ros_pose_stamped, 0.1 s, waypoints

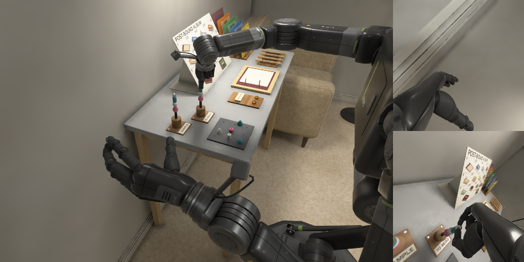R 602 -177 146, 0 0 -100, 43 -90 0, 3, tips 17 34 106, 18 58 108, 7 45 63, -10 43 56, -22 42 51. L 475 362 336, 76 -65 5, -60 -73 -32, 96, tips 15 12 123, 21 -106 124, 4 -106 125, -13 -107 122, -28 -104 102. Base. Camera 221 640 662, 34 -69 -64, -90 -43 -2
right_pose: {position: {x: 0.6023, y: -0.1773, z: 0.1460}, orientation: {x: -0.975, y: -0.222, z: -0.003, w: 0.002}}
right_gripper: {position: 0.0025}
right_thumb: {thumb_x: 0.0174, thumb_y: 0.0342, thumb_z: 0.1057}
right_index: {index_x: 0.0183, index_y: 0.0582, index_z: 0.1076}
right_middle: {middle_x: 0.0065, middle_y: 0.0453, middle_z: 0.0627}
right_ring: {ring_x: -0.0101, ring_y: 0.0431, ring_z: 0.0555}
right_little: {little_x: -0.0220, little_y: 0.0418, little_z: 0.0509}
left_pose: {position: {x: 0.4751, y: 0.3624, z: 0.3356}, orientation: {x: 0.601, y: -0.340, z: 0.710, w: 0.136}}
left_gripper: {position: 0.0960}
left_thumb: {thumb_x: 0.0150, thumb_y: 0.0120, thumb_z: 0.1231}
left_index: {index_x: 0.0211, index_y: -0.1056, index_z: 0.1242}
left_middle: {middle_x: 0.0040, middle_y: -0.1062, middle_z: 0.1253}
left_ring: {ring_x: -0.0126, ring_y: -0.1069, ring_z: 0.1215}
left_little: {little_x: -0.0282, little_y: -0.1044, little_z: 0.1022}
base: {forward: 0.0000, left: 0.0000, turn_left: 0.000}

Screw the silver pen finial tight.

right_pose: {position: {x: 0.6009, y: -0.1756, z: 0.1458}, orientation: {x: -0.999, y: 0.049, z: 0.002, w: -0.001}}
right_gripper: {position: 0.0000}
right_thumb: {thumb_x: 0.0184, thumb_y: 0.0402, thumb_z: 0.1031}
right_index: {index_x: 0.0194, index_y: 0.0513, index_z: 0.1039}
right_middle: {middle_x: 0.0065, middle_y: 0.0445, middle_z: 0.0625}
right_ring: {ring_x: -0.0102, ring_y: 0.0434, ring_z: 0.0553}
right_little: {little_x: -0.0213, little_y: 0.0409, little_z: 0.0516}
left_pose: {position: {x: 0.4753, y: 0.3619, z: 0.3357}, orientation: {x: 0.601, y: -0.341, z: 0.711, w: 0.135}}
base: {forward: 0.0003, left: 0.0001, turn_left: 0.000}
